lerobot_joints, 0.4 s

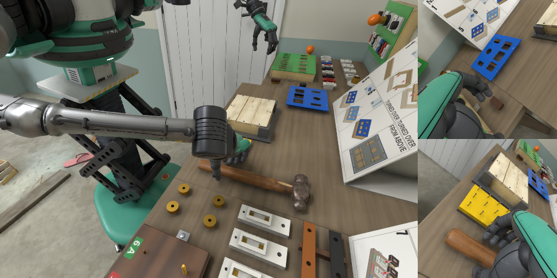R joints 82 47 -89 76 121 -62 -74, 540 -167 824, -1 5 -100, 1 100 5, 44, tips 15 17 124, 21 77 125, 4 76 125, -12 77 122, -27 79 109. L joints 49 89 -42 94 103 -54 -23, 501 459 944, 0 0 -100, -92 40 0, 58, tips 15 -10 124, 24 -84 126, 7 -83 125, -10 -40 66, -21 -39 59. Torso joints 231. Base. Camera 645 -493 1185, -31 72 -62, 92 38 -2
{"right_j1.pos": 82.2, "right_j2.pos": 47.0, "right_j3.pos": -88.6, "right_j4.pos": 76.0, "right_j5.pos": 121.4, "right_j6.pos": -61.6, "right_j7.pos": -74.2, "right_grip.pos": 46, "right_thumb_x.pos": 15.2, "right_thumb_y.pos": 17.4, "right_thumb_z.pos": 124.2, "right_index_x.pos": 21.2, "right_index_y.pos": 76.5, "right_index_z.pos": 125.4, "right_middle_x.pos": 4.3, "right_middle_y.pos": 75.9, "right_middle_z.pos": 125.0, "right_ring_x.pos": -12.4, "right_ring_y.pos": 76.8, "right_ring_z.pos": 121.7, "right_little_x.pos": -27.5, "right_little_y.pos": 79.0, "right_little_z.pos": 109.4, "left_j1.pos": 49.3, "left_j2.pos": 89.3, "left_j3.pos": -42.1, "left_j4.pos": 94.4, "left_j5.pos": 103.1, "left_j6.pos": -54.4, "left_j7.pos": -23.3, "left_grip.pos": 61, "left_thumb_x.pos": 14.7, "left_thumb_y.pos": -9.9, "left_thumb_z.pos": 124.4, "left_index_x.pos": 24.2, "left_index_y.pos": -83.6, "left_index_z.pos": 125.6, "left_middle_x.pos": 6.8, "left_middle_y.pos": -83.3, "left_middle_z.pos": 125.4, "left_ring_x.pos": -9.7, "left_ring_y.pos": -40.2, "left_ring_z.pos": 66.0, "left_little_x.pos": -21.4, "left_little_y.pos": -39.1, "left_little_z.pos": 59.3, "t1.pos": 230.7, "forward.pos": 0.0, "left.pos": 0.0, "turn_left.pos": 0.0}

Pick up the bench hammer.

{"right_j1.pos": 81.4, "right_j2.pos": 46.6, "right_j3.pos": -88.5, "right_j4.pos": 75.4, "right_j5.pos": 121.2, "right_j6.pos": -61.1, "right_j7.pos": -74.8, "right_grip.pos": 43, "right_thumb_x.pos": 15.3, "right_thumb_y.pos": 19.9, "right_thumb_z.pos": 124.2, "right_index_x.pos": 21.2, "right_index_y.pos": 73.6, "right_index_z.pos": 125.4, "right_middle_x.pos": 4.3, "right_middle_y.pos": 73.3, "right_middle_z.pos": 125.0, "right_ring_x.pos": -12.4, "right_ring_y.pos": 73.7, "right_ring_z.pos": 121.6, "right_little_x.pos": -27.5, "right_little_y.pos": 76.9, "right_little_z.pos": 109.4, "left_j1.pos": 49.3, "left_j2.pos": 89.2, "left_j3.pos": -42.1, "left_j4.pos": 94.4, "left_j5.pos": 103.1, "left_j6.pos": -54.5, "left_j7.pos": -23.3, "left_grip.pos": 61, "left_thumb_x.pos": 14.8, "left_thumb_y.pos": -9.3, "left_thumb_z.pos": 124.4, "left_index_x.pos": 24.2, "left_index_y.pos": -83.0, "left_index_z.pos": 125.7, "left_middle_x.pos": 6.8, "left_middle_y.pos": -82.7, "left_middle_z.pos": 125.4, "left_ring_x.pos": -9.7, "left_ring_y.pos": -40.2, "left_ring_z.pos": 66.1, "left_little_x.pos": -21.2, "left_little_y.pos": -39.1, "left_little_z.pos": 59.4, "t1.pos": 230.7, "forward.pos": -0.1, "left.pos": -0.1, "turn_left.pos": 0.0}
